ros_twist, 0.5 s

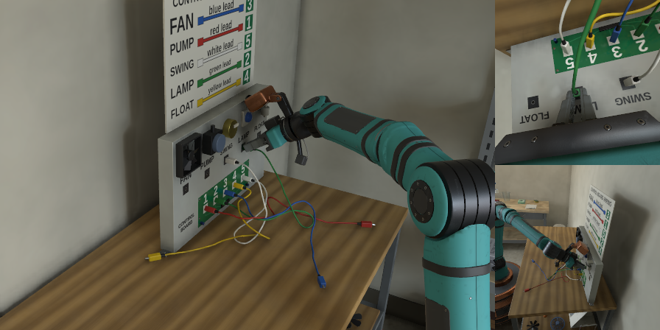R 883 -333 159, 80 23 -55, -28 96 0, 12. Base. Camera -67 721 778, 61 -67 -43, -73 -69 4

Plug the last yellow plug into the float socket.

twist: {linear: {x: -0.009, y: -0.002, z: 0.006}, angular: {x: 0.00, y: 0.01, z: -0.01}}
gripper: {position: 0.032}
cmd_vel: {linear: {x: -0.001, y: 0.000}, angular: {z: -0.002}}
